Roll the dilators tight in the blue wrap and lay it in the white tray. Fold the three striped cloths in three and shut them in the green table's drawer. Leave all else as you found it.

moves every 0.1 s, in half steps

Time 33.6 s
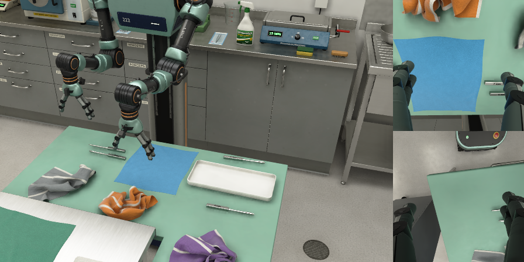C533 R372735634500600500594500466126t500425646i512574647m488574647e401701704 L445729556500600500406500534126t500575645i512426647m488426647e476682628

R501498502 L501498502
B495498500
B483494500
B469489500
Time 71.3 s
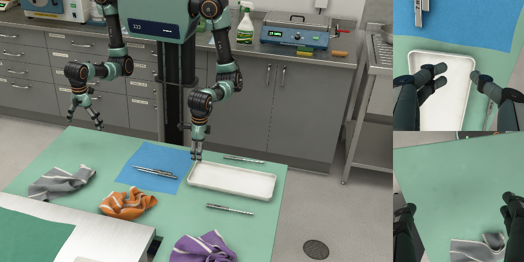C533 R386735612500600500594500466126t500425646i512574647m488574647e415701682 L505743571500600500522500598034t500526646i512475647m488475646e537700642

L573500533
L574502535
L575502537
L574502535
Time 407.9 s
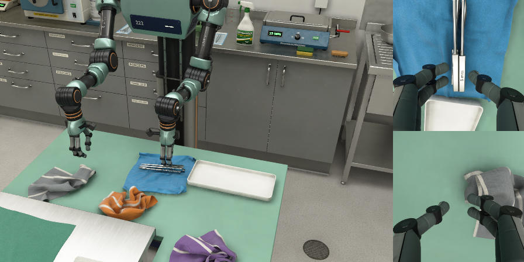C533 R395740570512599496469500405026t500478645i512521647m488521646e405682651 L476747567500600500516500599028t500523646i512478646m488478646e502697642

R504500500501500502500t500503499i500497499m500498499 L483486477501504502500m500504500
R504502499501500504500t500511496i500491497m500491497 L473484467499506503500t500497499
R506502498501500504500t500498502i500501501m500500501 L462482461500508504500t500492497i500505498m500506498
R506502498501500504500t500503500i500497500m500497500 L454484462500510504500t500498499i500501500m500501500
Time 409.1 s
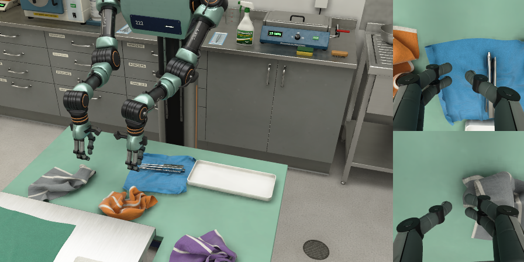C533 R398743568504600499469500405018t500482645i512517647m488517646e408679648 L447743553497600501530500595019t500519645i512482646m488483647e485680624

hold
L499498503
hold
hold
B499500500
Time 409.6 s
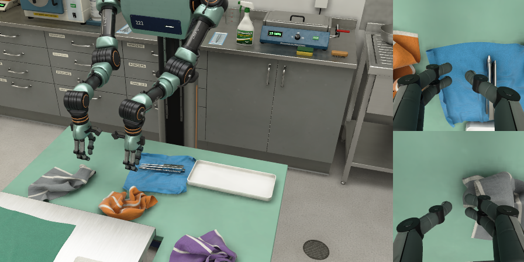C533 R398743568503600499469500405018t500482645i512517647m488517646e408679648 L446743553497600501530500595019t500519645i512482646m488483647e484680623

B493504504
B481510512
B466516520
B455521525
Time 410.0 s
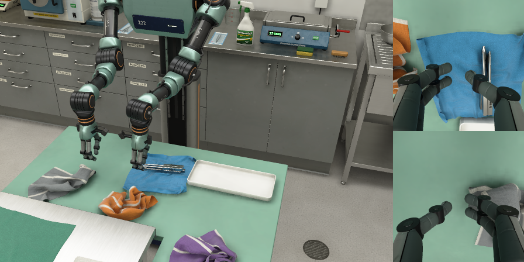C533 R406744571504600500472501404018t500482645i512517647m488517646e416679652 L455744557497600502527499596019t500519645i512482646m488483647e492680630

B448524529
B447525530
B450523529
B456521526
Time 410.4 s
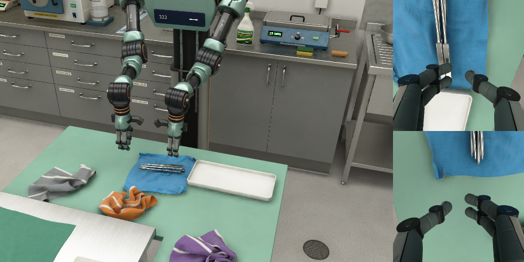C533 R433742584503600499479500402018t500482645i512517647m488517646e437679665 L482742574496600501520500598019t500519645i512482646m488483647e515680650

B466515520
B480509512
hold
hold
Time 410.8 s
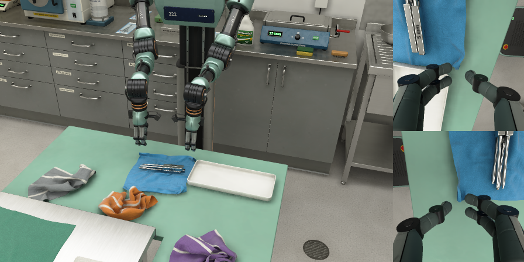C533 R449742593503600499484500401018t500482645i512517647m488517646e445678672 L498742585496600501515500599019t500519645i512482646m488483647e525679659

hold
hold
hold
hold
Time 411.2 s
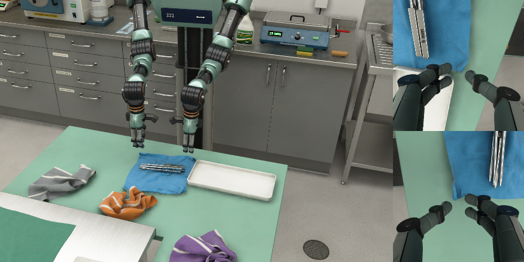C533 R447743591504600500484500401018t500482645i512517647m488517646e445679672 L496743583497600501515499599019t500519645i512482646m488483647e524680659

hold
hold
hold
hold
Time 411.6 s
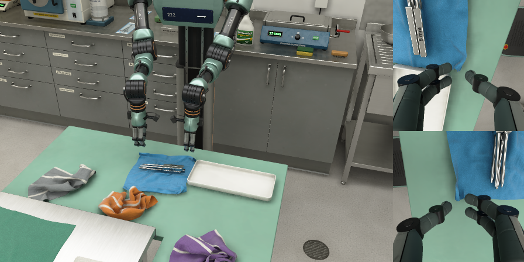C533 R448743592503600499484500401018t500482645i512517647m488517646e445679672 L497743584496600501515500599019t500519645i512482646m488483647e524680659

R501502504 L499502504
R504508507 L500508508
R504520509500500502500 L498518509500500498500
R504530509 L496528509
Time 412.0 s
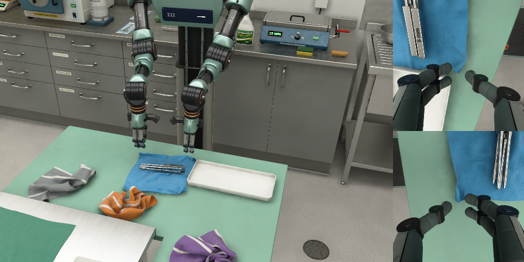C533 R448745592503600500484500401018t500482645i512517647m488517646e445679672 L497745585497600501515500599019t500519645i512482646m488483647e524680660

R501534506500500502500 L495534507500500498500
R501534504 L499536504498500498500
R501536504 L500534502
R501534504 L500534502
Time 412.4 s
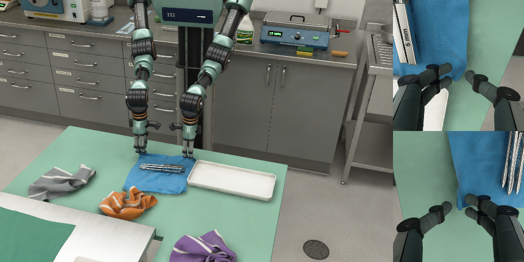C533 R448752593502600500484501401018t500482645i512517647m488517646e445678671 L496752585498600500515500599019t500519645i512482646m488483647e524679659

R499524504 L500524502
R498512502498500500500 L500514502
hold
R501500504
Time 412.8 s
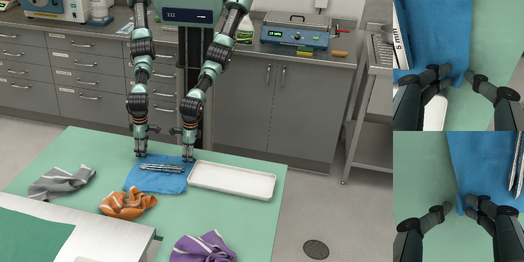C533 R448757593502600500484500401018t500482645i512517647m488517646e444677670 L496757585498600500515500599019t500519645i512482646m488483647e524678658

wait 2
L503498504
hold
L501500504
R500500502
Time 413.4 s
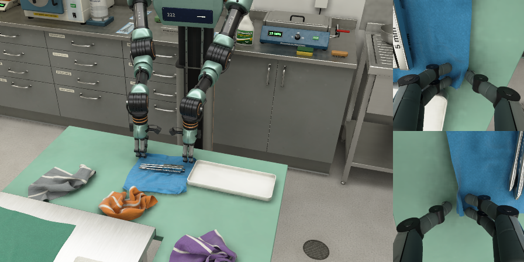C533 R448757593502600500484500401018t500482645i512517647m488517646e444677670 L496758585498600500515500599019t500519645i512482646m488483647e524678658

R500502502 L501502504
R499502504 L500502502
R499504504 L500504502
L501504504
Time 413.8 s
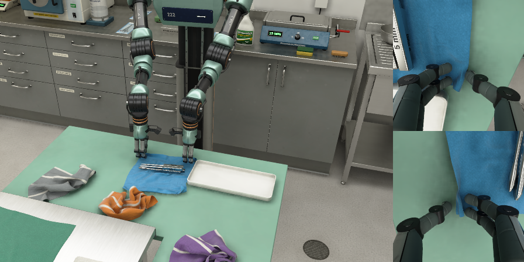C533 R448758593502600499484500401018t500481645i512517647m488517646e444677670 L496758585498600500515500599019t500519645i512482646m488483646e524678657

hold
Lm500499500
Rm500501501
hold
Lm500499501
Rm500502501
hold
Rt500505500i500495500m500496500 Lt500496500i500504500m500504500
hold
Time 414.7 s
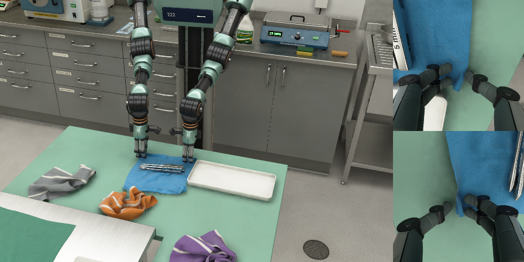C533 R448758592502600499484500401015t500483645i512515647m488515646e444677669 L496758585498600500515501599016t500517645i512484646m488484646e524678657

R499502504i500495500m500496500 Lt500495500i500505500m500504500
Rt500505500i500495500m500496500 Lt500495500i500505500m500504500
R501502504t500505500i500495500m500496500 L500502502i500505500m500504500
Ri500495500 Lt500495500i500505500
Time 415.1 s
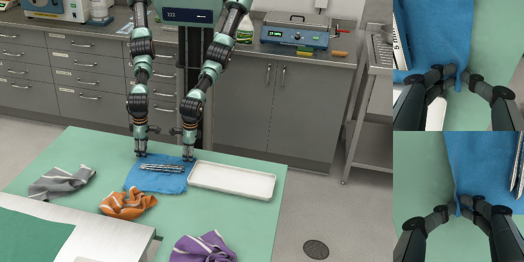C533 R448758593502600499484500401004t500489645i512510647m488510646e444677669 L496758585498600500515500599006t500512645i512489647m488489646e524678657

Rt500505500i500495500m500496500 Lt500495500i500505500m500504500
Rt500504500i500495500m500496501 Li500505500m500504500
Rt500504500i500495500 Lt500495500i500505500
Rt500505500i500495500m500496500 L501504504t500495500i500506500m500504500
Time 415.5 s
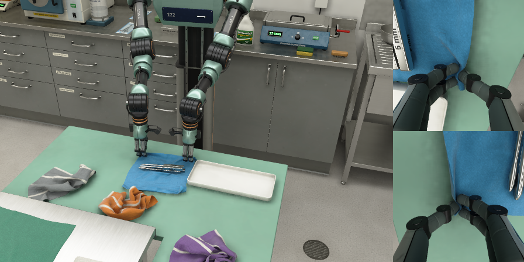C533 R448758592502600499484500401000t500492646i512506647m488507647e444677669 L496758585498600500515501599000t500508646i512492647m488492646e524678657

Rt500505500i500494500m500495500 Lt500495500i500506500m500504501
Rt500503500m500495500 Lt500494499i500502499m500505500
Rt500501499i500498499m500494499 Lt500498499m500506500
Rt500513494i500489495m500491496 L503504504t500493497i500507497m500505498
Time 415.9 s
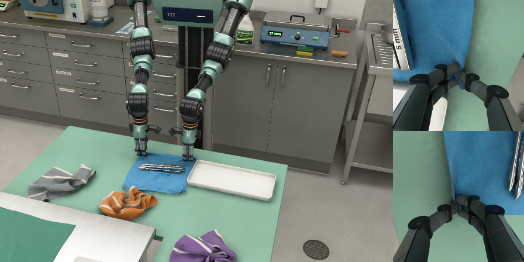C533 R448757592502600499484499401000t500492647i512505648m488505648e444677669 L496758585498600500515501599000t500508647i512493648m488494648e524678657

Rt500523488i500482491m500484492 Lt500484492i500515494m500512494
Rt500530482i500477487m500479488 Lt500474485i500522489m500519489
Ri500477487 Lt500472482i500523488m500521488
R499502506t500528483
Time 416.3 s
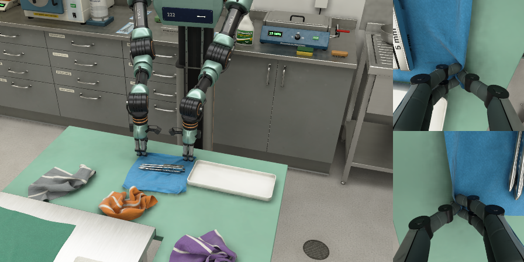C533 R448758592502600499484499401000t500494646i512504647m488505647e444677669 L496758585498600500515500599000t500507646i512495647m488495647e524678657

hold
hold
hold
R499504506
hold
hold
L503504504t500473483
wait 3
R501500504 L503500504
R501498504 L503496504
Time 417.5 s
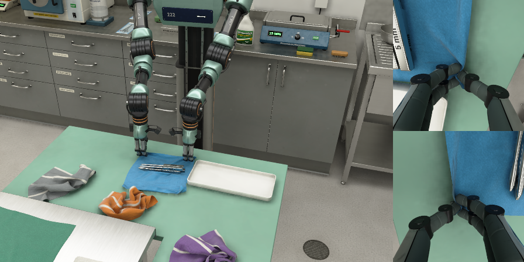C533 R448758592502600499484500401000t500494646i512504647m488505647e444677670 L496758585498600500515500599000t500507646i512495647m488495647e524678657

R500490502 L500490502
R498482500 L500482500500502498500
R498474498 L500474498
R499468494500500502500 L499468494
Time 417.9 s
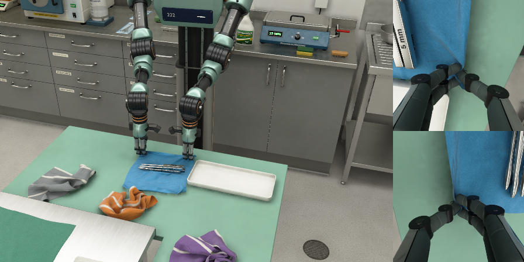C533 R448755592502600500484500401000t500494646i512504647m488505647e444677670 L496755584499600500516500599000t500507646i512495647m488495647e524678658

R498466488496500503500 L500466490496500501500
R496466482492500502500 L499466484492500502500
R496470478490500502500 L498470480490500502500
R493474475490498502500 L498474478490500502500
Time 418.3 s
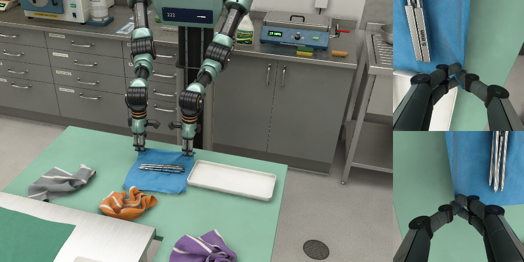C533 R447749588501600496484496401000t500494646i512504647m488505647e445677670 L495749581498600496516504599000t500507646i512495647m488495647e523678658

R494478473488498502500 L497478476488500502500
R495484475486500501500 L497484476486500501500
R495486475484500501500 L497488474484500501500
R495490475484500503500 L497490474484500503500
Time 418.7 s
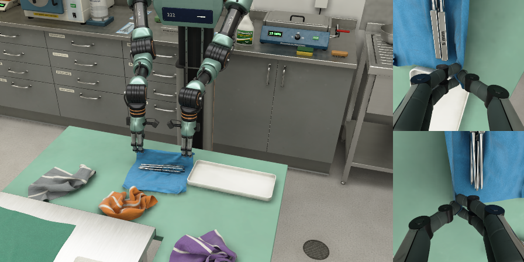C533 R446745581500599486485486402000t500494646i512504647m488505647e445676669 L494745575497599486516514598000t500507646i512495647m488495647e523678658

R495494475484500503500 L497494476484500503500
R495498476484500503500 L500498478484500501500
R496502478484500503500 L498502478486500501500
R496506478484500503500 L498506478486500503500
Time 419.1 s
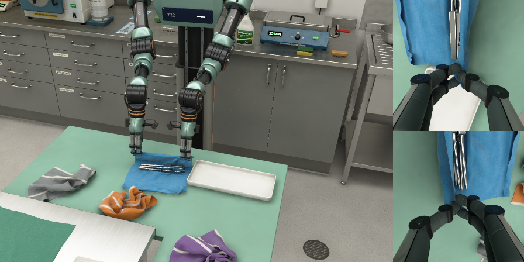C533 R445745575497597475485475404000t500494646i512504647m488505647e445676669 L493745569495597476515525596000t500507646i512495647m488495647e523678658

R496510478484500501500 L498510480484500503500
R496512478486500501500 L498514482484500503500
R494516483486500503500 L499516484486500501500
R495516485486500503500 L499516486486500501500
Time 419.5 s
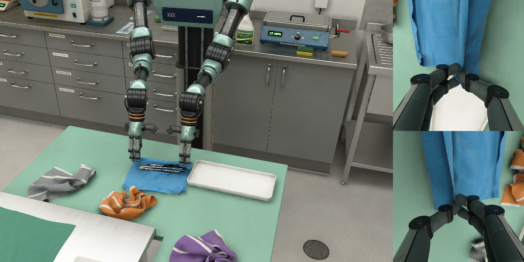C533 R444748570496594465486465407000t500494646i512503647m488505647e444676669 L493748564493594466515535592000t500507646i512495647m488495647e524678658

R496516491488500502500 L500514490488500502500
R497510495492500502500 L501512496492500502500
R500508498494500501500 L502508498494500501500
R498504498 L502504500
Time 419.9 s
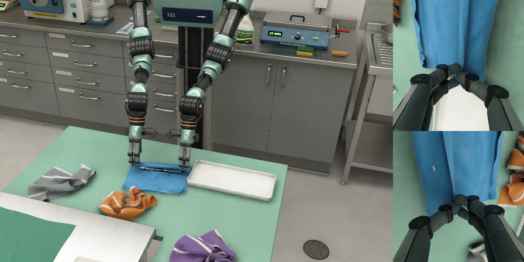C533 R444751567495591459486459410000t500494646i512503647m488505647e444676668 L492751562492591460514541590000t500507646i512495647m488495647e524679659

L502502502
hold
hold
hold
R500500500498500500500 L502498500498500500500
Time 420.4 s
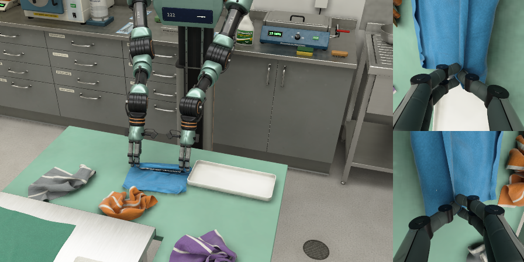C533 R444752567495591459486458410000t500494646i512503647m488505647e443675668 L492752562492591459514542590000t500507646i512495647m488495647e524679658

R499502496496500501500 L501500496496500501500
R499504494494500501500 L499500494494500501500
R499502494494500499500 L499500496494500501500
R499502494494500499500 L500502498494500501500
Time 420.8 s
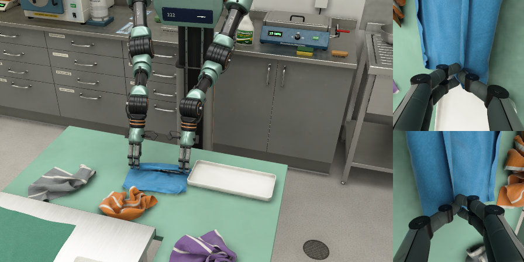C533 R444753565495590456486456411000t500494646i512503647m488505647e443674667 L492752560491590456514544588000t500507646i512495647m488495647e524679658

R499502494494500501500 L499500496494500501500
hold
hold
hold
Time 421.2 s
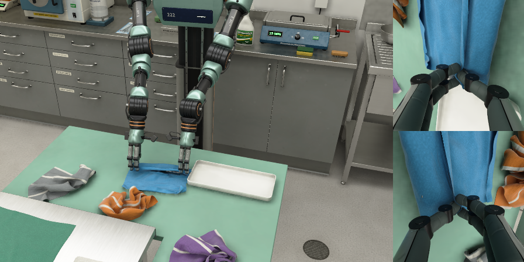C533 R444754564494588453486453413000t500494646i512503647m488505647e442672666 L492753559491588454514547587000t500507646i512495647m488496647e524679658

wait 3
L503498504
R501496506
hold
hold
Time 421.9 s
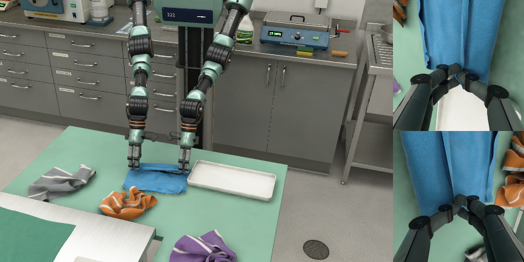C533 R444754564494588453486453413000t500494646i512503647m488505647e443673666 L492753559491588454514547587000t500507646i512495647m488496647e524679658

hold
R498496502t500527483 L500496502
R498494500t500519489i500486492m500487492 L500496500t500481489i500514492m500512493
R498494498t500502496i500501497m500501497 L500496498t500498496i500500497m500499498
R498494498t500490499i500512499m500511499 L502496498t500510499i500489499m500489500
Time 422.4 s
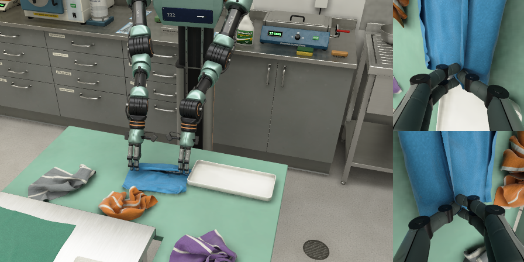C533 R444753563494588453486453413000t500494645i512504647m488505646e442672665 L492752559491588454514547587000t500507645i512494646m488495646e524678657

Rt500487500i500514500m500513500 L502494498500500498500t500512500i500488500m500487500
R500494500t500486501i500515501m500513501 L500494498t500513501i500487501m500487501
R500494500t500494501i500507501m500506501 L498494498t500506501i500494501m500494501
Ri500502500m500501500 L498496500t500501500i500499500
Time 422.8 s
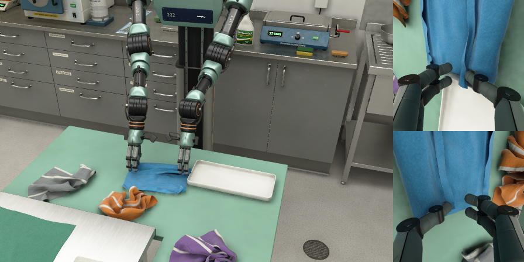C533 R443753562494588453487453413020t500481645i512518647m488518646e442669663 L492752557492588454514547587021t500519645i512482646m488482646e524676656

R499496504t500501500i500499500m500499500 L500496500i500501500m500501500
R501494504
Ri500499500
hold
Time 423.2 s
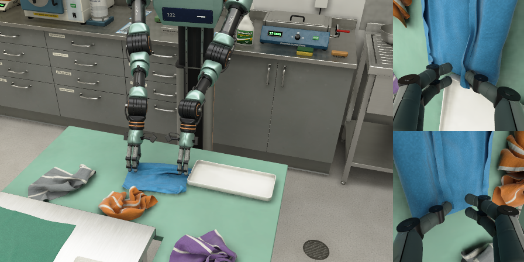C533 R443753562494588453486453413018t500481645i512517647m488517646e441668662 L491752557492588454514547587019t500518645i512483646m488483647e524676655

hold
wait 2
R502496508
hold
hold
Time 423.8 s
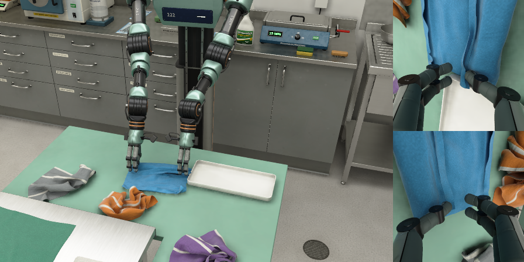C533 R443753562494588453486453413018t500481645i512517647m488517646e442669663 L491752557492588454514547587019t500518645i512483646m488483647e524676655

hold
R499490504 L500494502
R498486500 L500488500
R498478498 L499480496
R497470496 L499474494
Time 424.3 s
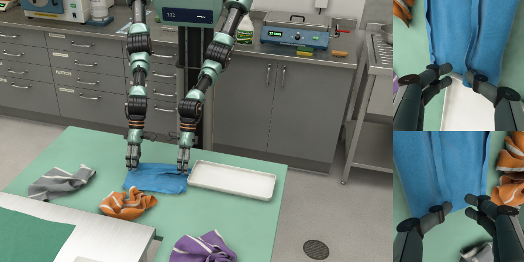C533 R443751561494588453486453413018t500481645i512517647m488517646e442669663 L491750556492588454514547587019t500518645i512483646m488483647e524675655

R499468496 L499470494
R500468498 L499470496
R500466498 L501470496
R500468500 L502470498
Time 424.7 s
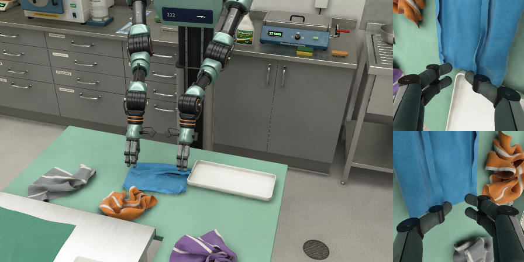C533 R443745560494588453486453413018t500481645i512517647m488517646e442671664 L491745554492588454514547587019t500518645i512483646m488483647e524675654

R500474500 L502476500
R498482502 L500484502
R499490504 L500492502
hold
